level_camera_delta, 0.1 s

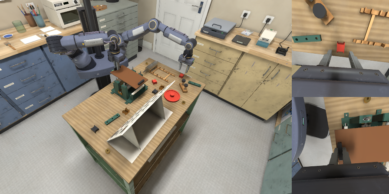R -186 622 845, 0 100 0, 77 0 -63, 12. L 334 703 948, 0 100 0, -81 0 59, 52. Base. Camera 777, 3 74 67, 100 -4 0

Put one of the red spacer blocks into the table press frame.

R500505500499500499488 L500506500500500500500 B500500500
